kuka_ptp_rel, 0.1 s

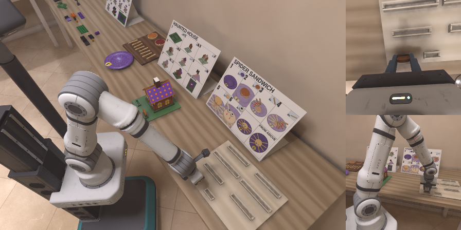R joints 15 17 128 35 25 -77, 507 -64 40, 29 17 -94, 52 -85 0, 33. Torso joints 403. Base. Camera 433 -427 912, -1 62 -78, 100 -5 -5

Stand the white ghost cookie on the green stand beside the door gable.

PTP_REL {A1 0.06, A2 -0.89, A3 -0.14, A4 -1.15, A5 0.88, A6 1.23}
GRIP(23.5)
